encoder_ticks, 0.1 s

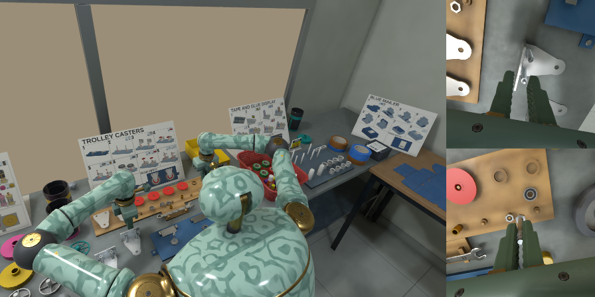R joints 122 34 -109 87 133 -97 80, 593 -199 91, 2 -1 -100, -2 -100 1, 7. L joints 113 43 -93 110 132 -111 12, 501 182 91, -1 1 -100, -100 2 1, 18. Torso joints 190. Base. Camera -184 315 926, 64 -50 -58, -55 -83 10
3440,2440,806,3040,3559,942,2959,7,3329,2539,994,3302,3547,789,2179,18,190,0,0,2048

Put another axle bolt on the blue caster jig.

3479,2455,780,3181,3554,982,3054,0,3330,2539,994,3302,3547,788,2180,18,190,0,0,2048
